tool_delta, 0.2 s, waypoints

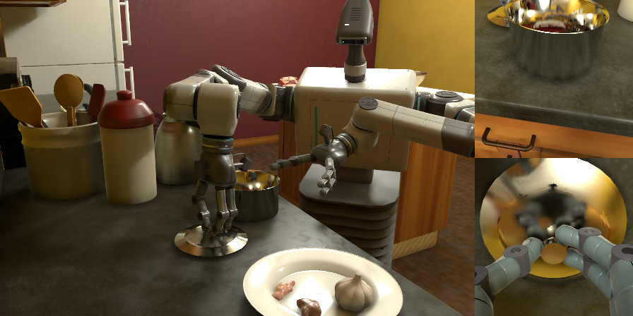R -51 377 803, -8 99 -7, 66 0 -75, 13, tips 0 -18 145, 12 10 146, -12 14 146. L 135 356 1022, -80 35 -50, -53 0 85, 126, tips 0 92 135, 12 -90 136, -12 -90 136. Camera 410, 0 29 96, 100 1 0

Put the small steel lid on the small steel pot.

R498499482500500500487t500519492i500487495m500485494 L500500500t500500500i500500500m500500500
